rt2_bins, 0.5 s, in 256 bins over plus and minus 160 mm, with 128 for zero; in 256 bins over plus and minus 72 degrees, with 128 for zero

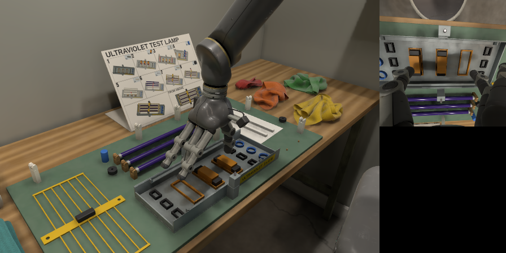R 512 -76 93, 0 7 -100, 19 98 7, 136, tips 0 -81 176, 30 124 157, 0 78 179, -30 125 157. Base. Camera 170 484 565, 51 -70 -50, -81 -59 1

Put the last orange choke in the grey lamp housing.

0 169 81 154 128 128 118 84 128 137 128 128 128 128 128 112 128 128 128 128 128 128 128
